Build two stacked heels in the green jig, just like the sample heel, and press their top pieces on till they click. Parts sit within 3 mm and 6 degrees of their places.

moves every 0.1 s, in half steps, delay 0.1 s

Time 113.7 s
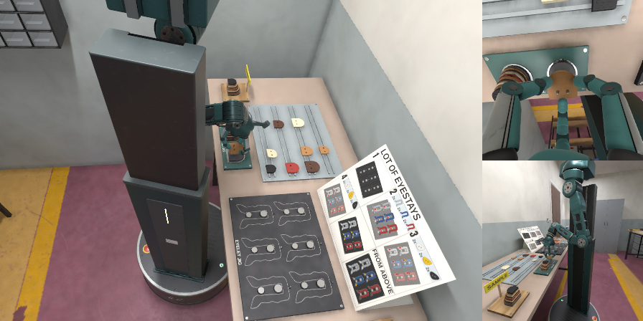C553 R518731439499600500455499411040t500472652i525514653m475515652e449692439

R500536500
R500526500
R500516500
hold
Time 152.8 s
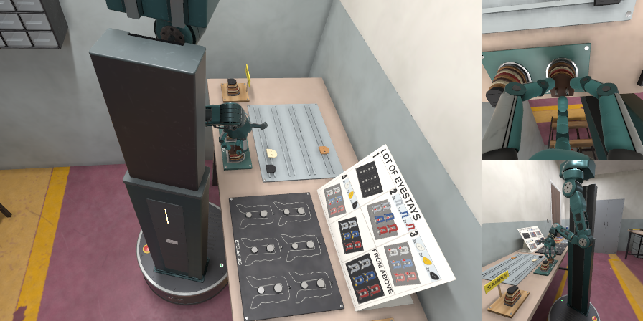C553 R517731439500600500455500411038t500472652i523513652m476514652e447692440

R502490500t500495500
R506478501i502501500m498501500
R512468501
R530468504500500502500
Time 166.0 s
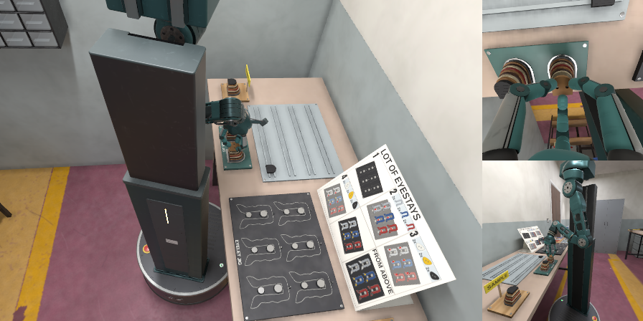C553 R516727439500600500455500410024t500480652i518510653m482511653e448692440

R500508500
R500502500500500498500
hold
R500502500
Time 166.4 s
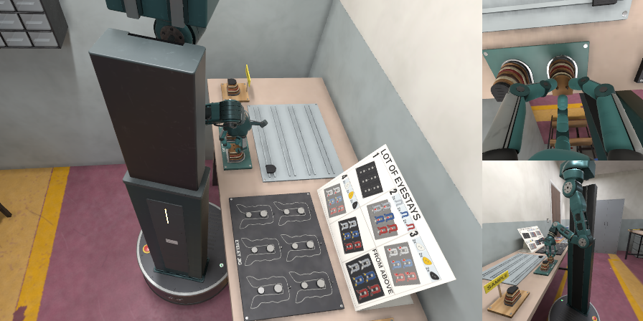C553 R516728439500600500455500410024t500480652i518510653m482511653e448692440

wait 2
R500500500t500504497i493496496m507496496
Rt500496499i502501498m499501498
Rt500490500i508504500m493504500
R500498500t500489501i509505500m492505500
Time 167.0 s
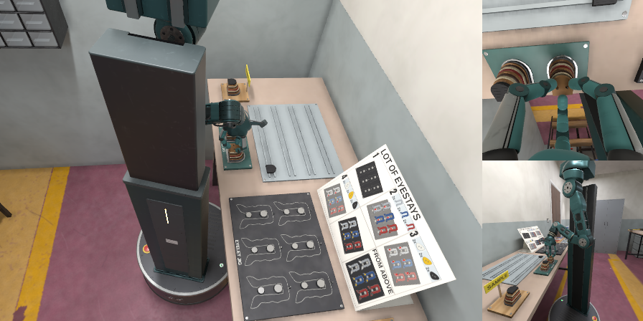C553 R516729439500600500455500410025t500479651i518510651m482511651e448692440

R500494500t500493501
R502488500
R510480497i501500500
R521474490
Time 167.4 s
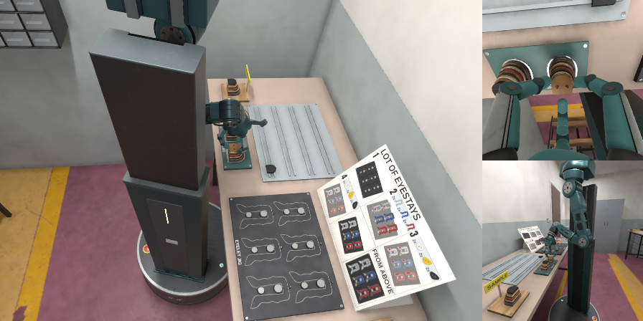C553 R516727439500600500455500410044t500470652i526515652m474515652e449692440

R549478480
R574490471
R593508465500502502500
R599524462
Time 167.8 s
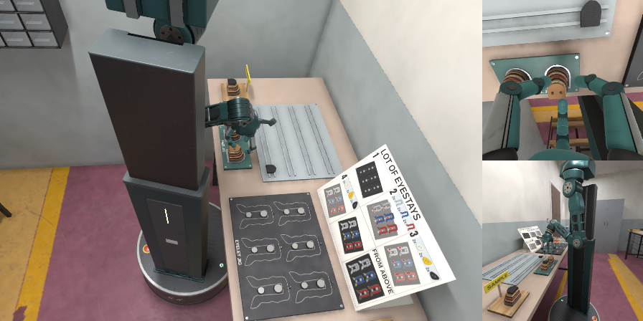C553 R527724435500600500455500410044t500470653i526515652m474515652e466696435

R597538461500502500500
R587546464500502498500
R568546472
R549540482
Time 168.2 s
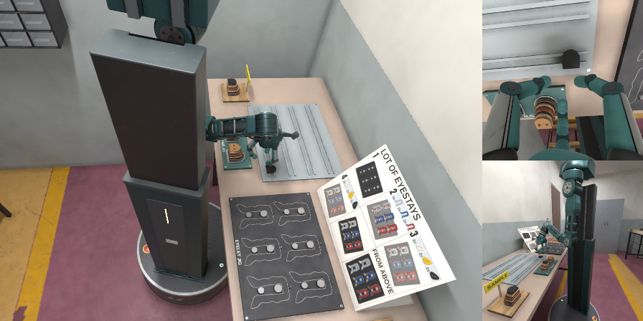C553 R547732427499600500454500411044t500470653i526515652m474515652e481696431

R527526489
R513514495
R504506498
hold
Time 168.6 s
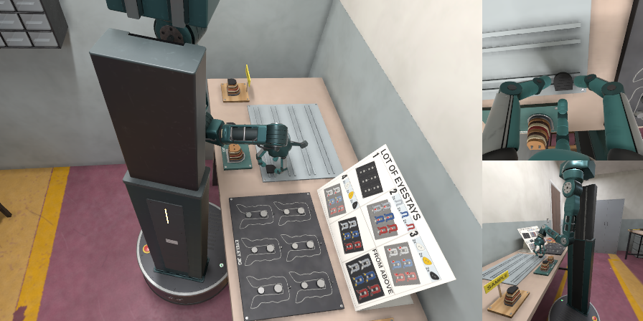C553 R552737426500600500454500411044t500470653i526515652m474515652e483696430

hold
hold
R500510500t500506500i496498500m504498500
R500518500500498500500t500511500i491495500m509495500
R498516500t500512500i490494500m510494500
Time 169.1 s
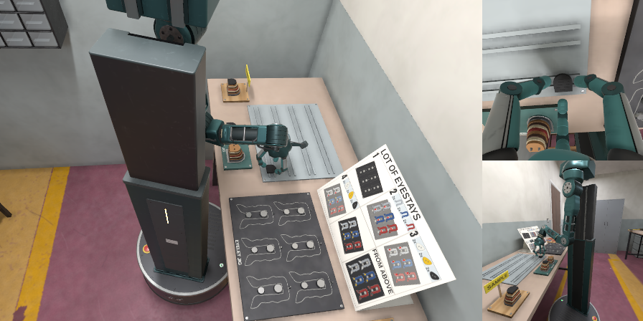C553 R552738426500600500454500411040t500473653i525514652m475514652e483696430

Ri490494500m510494500
R500502500t500505500i496498500m504498500
Rt500504500m505497500
Rt500502499i496498498m505497498
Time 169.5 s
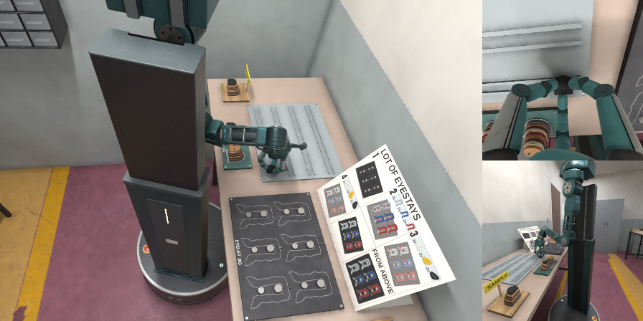C553 R552739425500600500455500411022t500483653i518510653m482510653e483696430

Rt500505497i491495496m509495496
Rt500508495i488493493m512493493
hold
Rt500508496
Ri488493494
R500498502
R498492502
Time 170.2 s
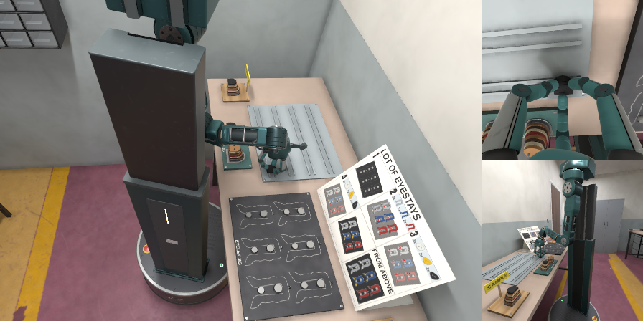C553 R552739425500600500455500411022t500483652i518510653m482510653e483696430

R487478505
R475466509
R453456519
R430452528
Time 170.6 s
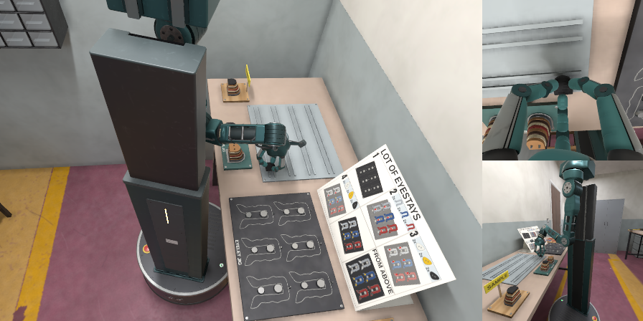C553 R549734427500600500455500411022t500483652i518510653m482510653e479696431

R413456536
R407462539
R407472537
R411480536
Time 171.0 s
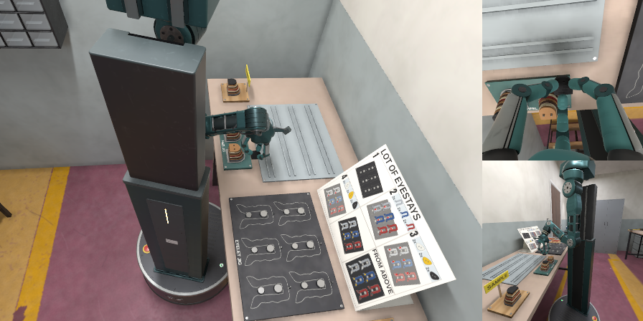C553 R531725434501600500455500411022t500483652i518510653m482510653e463696436

R426490529
R447496522
R468500512
R483502506
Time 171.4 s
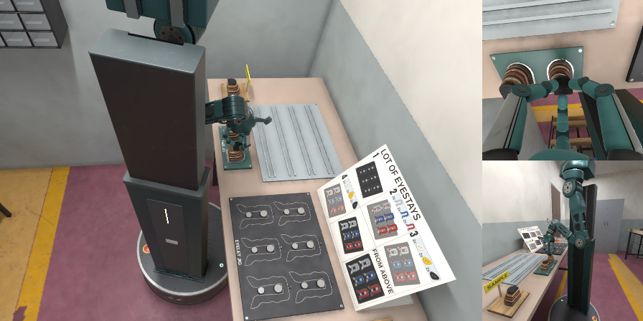C553 R517723439500600500455500411022t500483652i518510653m482510653e450693439

hold
hold
hold
hold
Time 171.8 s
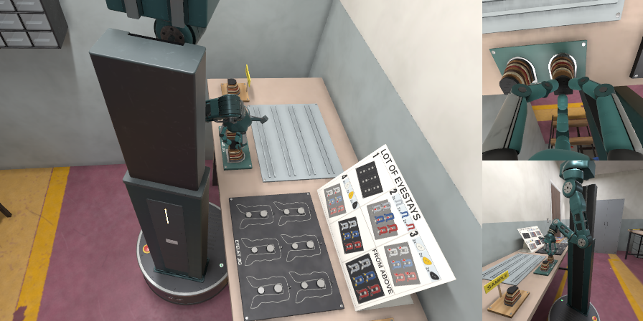C553 R516723439500600500455500411022t500483652i518510653m482510653e449692440

R500504502
R500508502
R500508502
R500508500
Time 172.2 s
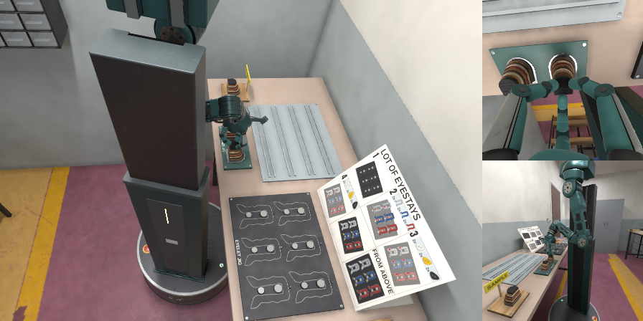C553 R516725440500600500455500411022t500483652i518510653m482510653e449692440

R500508500
R500508500
R500504500
hold
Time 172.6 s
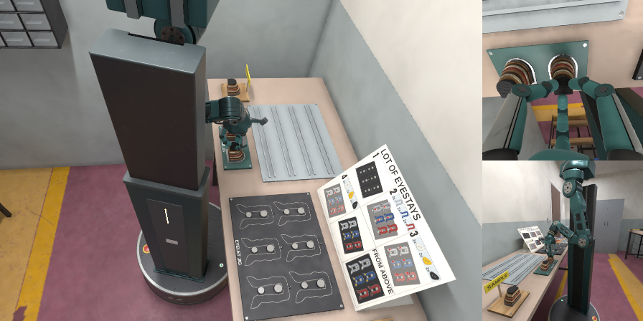C553 R516726440500600500455500411022t500483652i518510653m482510653e448692440

hold
R500504500
R500508500
R500512500
R500516500
R500518500
R500518502
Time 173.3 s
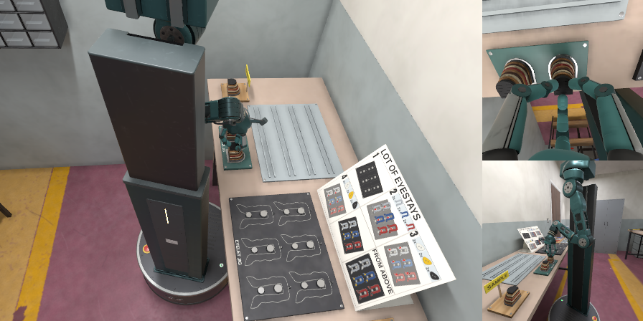C553 R516726439501600500455500411022t500483652i518510652m482510652e448692440

hold
hold
R500510500500502502500
R500504498
R500500498
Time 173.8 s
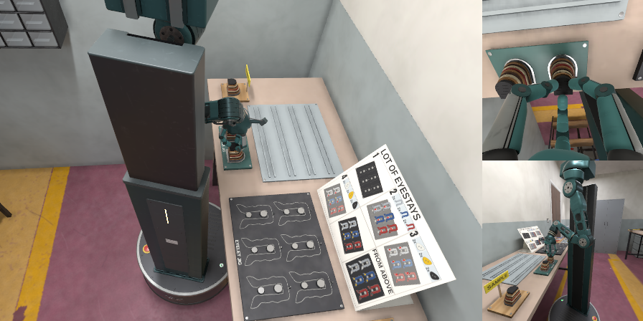C553 R516726439501600500454500411022t500483652i518510652m482510652e448692440

R498496498
R498494498500500500500
R500494500
R500496500
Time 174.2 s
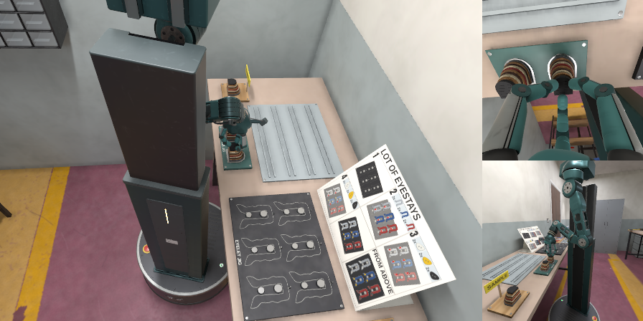C553 R516726439500600500454500411022t500483652i518510653m482510653e448692440

hold
hold
R500502500
R502504502
R500504502
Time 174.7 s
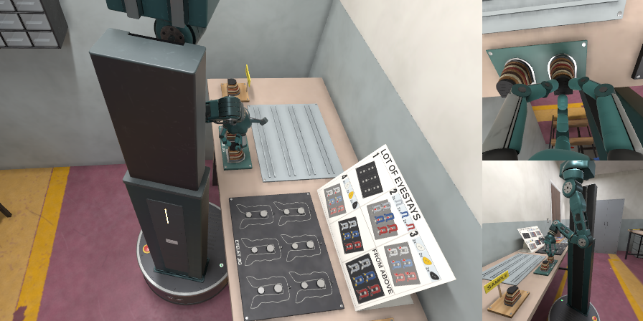C553 R516726439500600500454500411022t500483652i518510653m482510652e448692440

R500502500
R500502500
hold
hold
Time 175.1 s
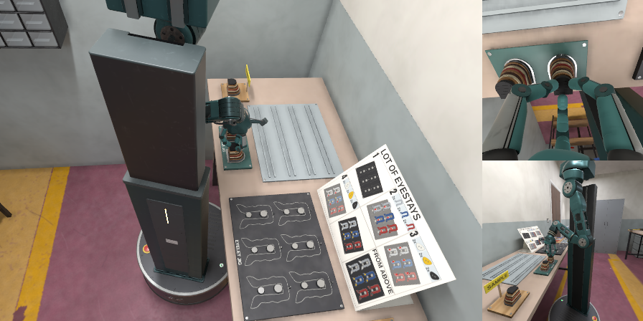C553 R516726439500600500454500411022t500483652i518510653m482510652e448692440

R500500500t500508497
R500498500t500496500i499499498m502499498
Rt500475502i518510501m482510501
Rt500465501i531518500m469518500
R500494500t500466500i532518500m469518500
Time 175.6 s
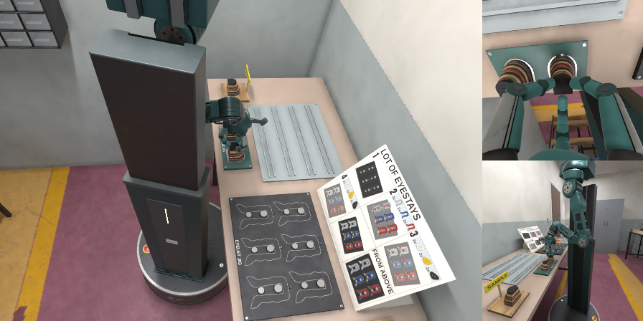C553 R516726439500600500454500411055t500462654i530517653m470518653e448692440

R502488500t500479498i520512499m480512499
R509476505t500490499
R521466511
R546456522501500494500
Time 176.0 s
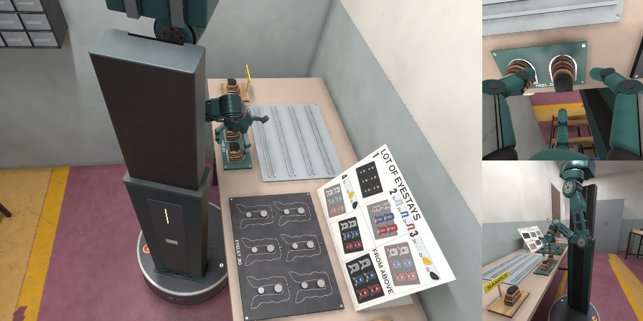C553 R518721440500600500454500411099t500442652i550529652m450529652e452693438

R567454532501500490500
R584456540502500484500
R591466545502500480500
R593476546502500480500
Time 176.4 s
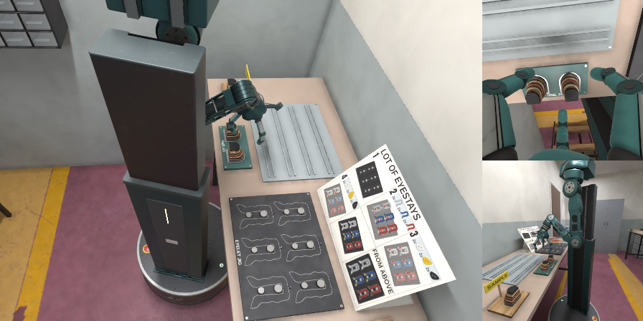C553 R534713448510599500454505411100t500442653i550529652m450529652e467696433

R589486545504500484500
R574496535
R555502527
R535504514
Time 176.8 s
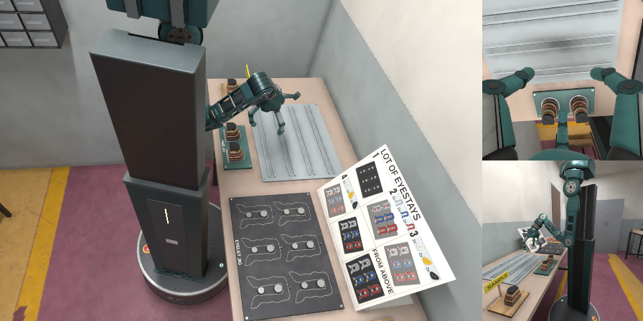C553 R549711456517599502455509411100t500442653i550529652m450529652e480696434

R517502508
R506502503
hold
hold
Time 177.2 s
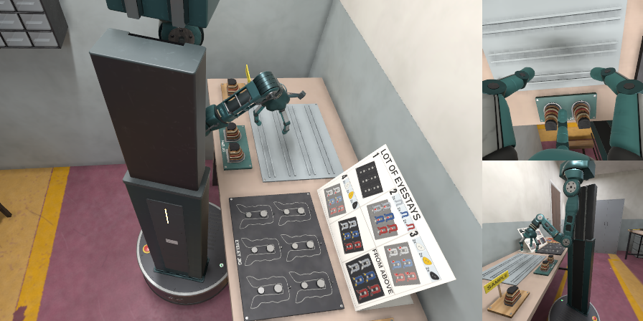C553 R552712457517599502455510411100t500442653i550529652m450529652e481696434

hold
hold
hold
hold
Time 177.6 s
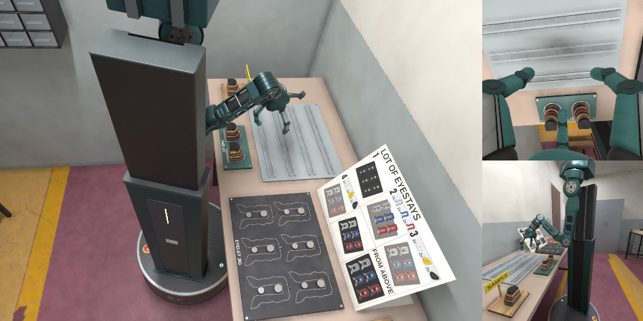C553 R552712457517599502455510411100t500442653i550529652m450529652e481696434

hold
hold
hold
hold
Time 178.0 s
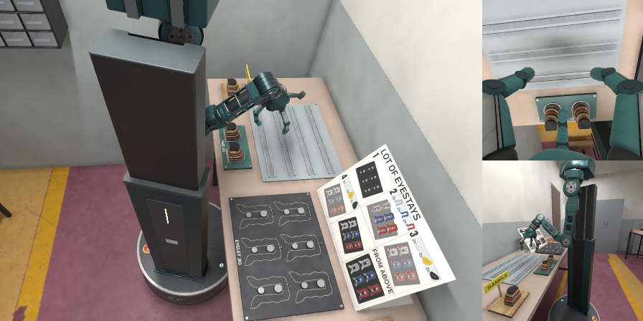C553 R552712457517598502455510411100t500442653i550529652m450529652e481696434

hold
hold
hold
hold
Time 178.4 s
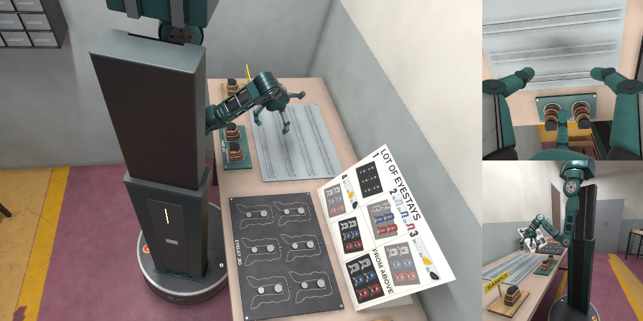C553 R552712457517598502455510411100t500442653i550529652m450529652e481696434

done
